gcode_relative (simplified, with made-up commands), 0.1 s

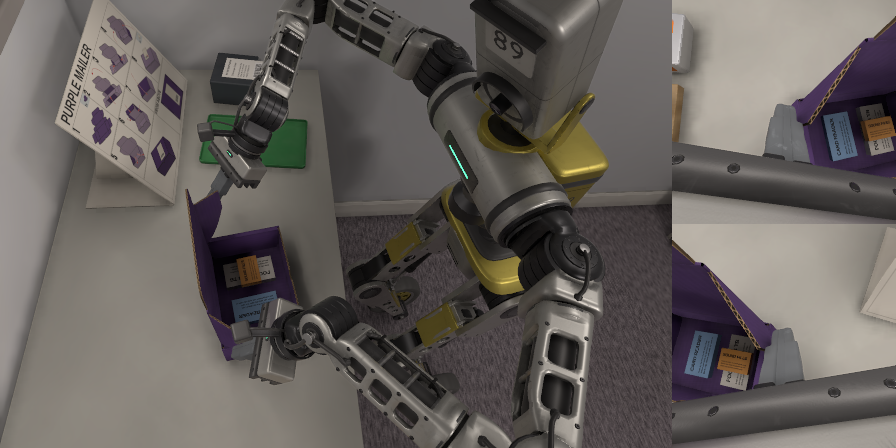R 521 -138 153, 58 22 -78, 36 -93 0, 0. L 521 174 153, 58 -22 -78, -35 -94 0, 0. Base. Camera 495 419 892, -21 -50 -84, -96 27 8

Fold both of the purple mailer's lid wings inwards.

T1 G91 G1 X-4.0 Y5.8 Z0.0 A0.5 B-0.2 C1.0 S0.3
T2 G91 G1 X-3.9 Y-6.0 Z-0.1 A0.1 B-0.5 C-1.0 S0.0
